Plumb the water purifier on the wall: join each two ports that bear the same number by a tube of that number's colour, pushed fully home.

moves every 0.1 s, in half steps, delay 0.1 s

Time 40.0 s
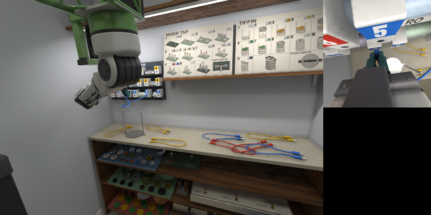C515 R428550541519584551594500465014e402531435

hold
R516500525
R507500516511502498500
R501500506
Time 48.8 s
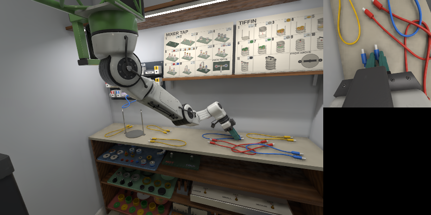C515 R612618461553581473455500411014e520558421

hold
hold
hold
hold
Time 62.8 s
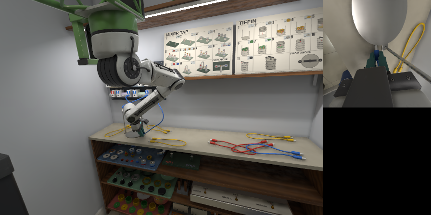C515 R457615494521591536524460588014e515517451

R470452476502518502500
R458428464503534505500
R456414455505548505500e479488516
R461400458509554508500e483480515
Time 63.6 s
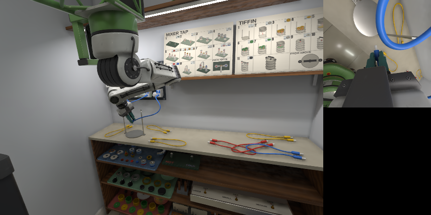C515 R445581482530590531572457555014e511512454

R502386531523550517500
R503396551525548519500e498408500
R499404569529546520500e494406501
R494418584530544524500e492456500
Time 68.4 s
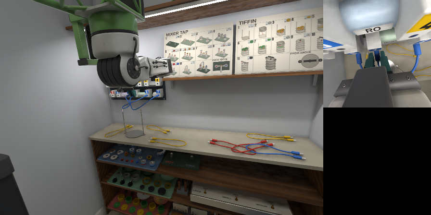C515 R440548536520583553593500464021e502500460

R438454470500502500500e463472515
R412468479500506498500e428476527
R400504500498508498500e400496532
R407544517498510498500e395524529
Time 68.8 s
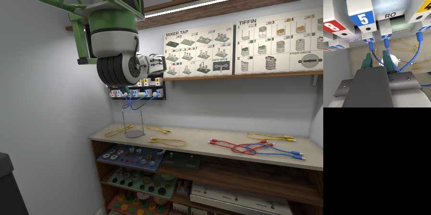C515 R426542531522582552592500462034e494495463

R425574531500512498500e401542520
R443590534502514498500e408550513
R462604538502514498500e420558505
R478608541502512498500e429564499
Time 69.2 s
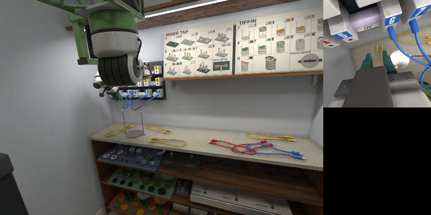C515 R411561538529582549588498452034e468506467

R496610542502512500500e442562493
R511612541504510501500e455560490
R525608539504508501500
R536608535504508501500
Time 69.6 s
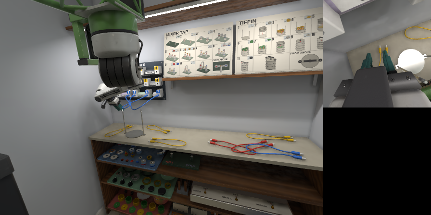C515 R411582546533581548584498445034e459516466

R540602528504506503500
R537594519502504502500
R526572511502502500500e478536486
R514550503
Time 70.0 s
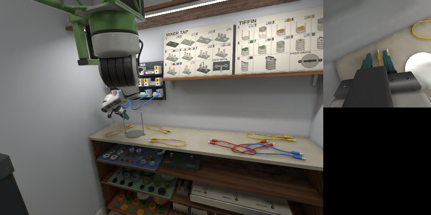C515 R418603551534581547581499442034e452529462

R504522501
hold
R500500500
hold
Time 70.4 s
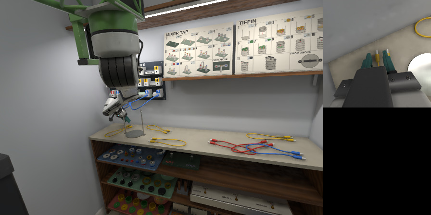C515 R419607551535581548581500442034e450532460

hold
hold
hold
R494514497500504500500
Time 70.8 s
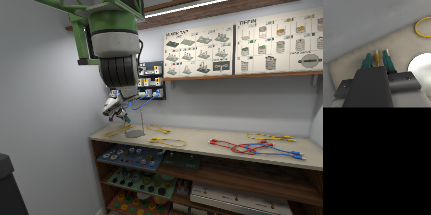C515 R419607551534581548581500442034e450532460

R487528493500506500500
R485538493500508500500
R493542493498508500500
R500540492e428520470
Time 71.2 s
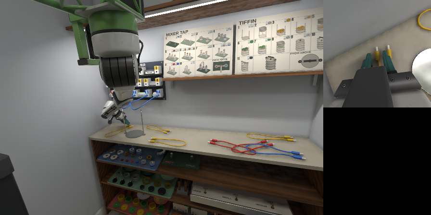C515 R417614550537581546578500438034e441536457

R500520500e453502477
R500498508504500501500e473498491
Re489500496
hold
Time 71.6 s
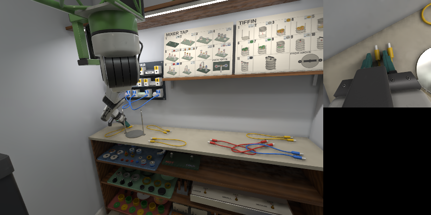C515 R417617550537581546578500437034e430538451

R500500500500500500467
hold
hold
hold
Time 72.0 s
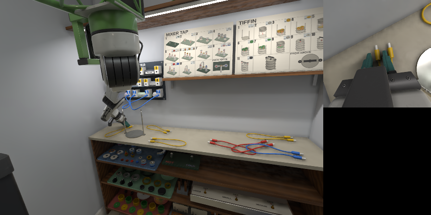C515 R417617550537581546578500437023e430538451

hold
hold
hold
hold
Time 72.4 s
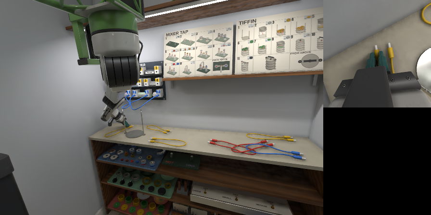C515 R417617550537581546578500437014e430538451

R502498490496500499500e535494521
R495478493498500500500e563484532
R493464497
R492462499
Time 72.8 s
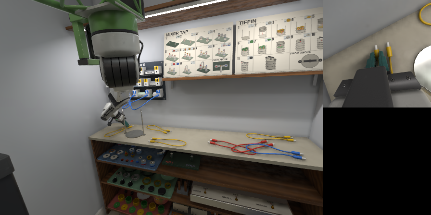C515 R416615549537581545578500437014e436536455

R491462492
R485444485
R477424481
R472414476
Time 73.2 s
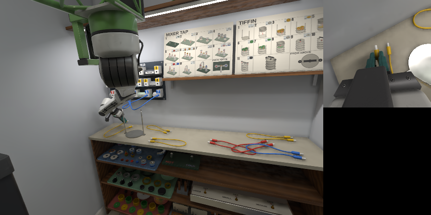C515 R413602547537581546578500437014e448528461

R470412474e525446519
R472416474e517446516
R473428479e506456509
R479448484e499470506
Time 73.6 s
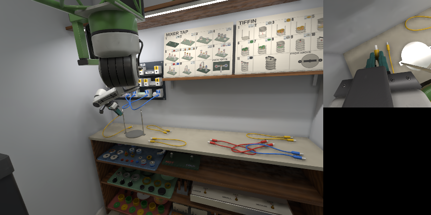C515 R407586542537581546578500437014e452519464

R488466490
R495484495
hold
hold
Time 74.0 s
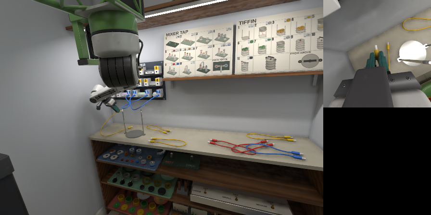C515 R405580540537581545578500437014e452515465

hold
hold
hold
R498468498506500503500
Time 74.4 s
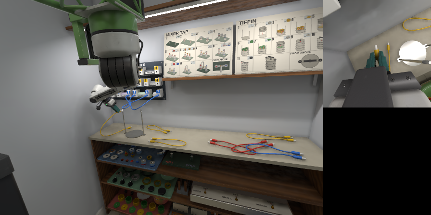C515 R405580540537581545578500437014e452515465

R495432495509500504500
R499398496517498507500e542446512
R499382496521498510500e547438511
R505370497522502510500e546438507
